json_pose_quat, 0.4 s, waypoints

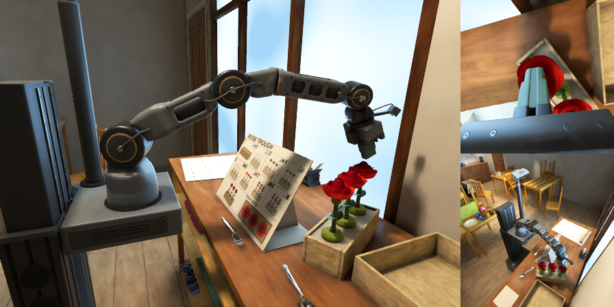R 735 -171 274, 42 -1 -91, -4 -100 0, 0. Base. Camera 85 -757 500, 32 90 -28, 94 -34 0
{"arm": {"position": [0.735, -0.171, 0.274], "rotation": [0.003, 0.977, -0.019, 0.214], "gripper": 0.000}, "base": [0.000, 0.000, 0.000]}

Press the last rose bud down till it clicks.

{"arm": {"position": [0.686, -0.200, 0.320], "rotation": [0.002, 0.976, -0.019, 0.218], "gripper": 0.040}}
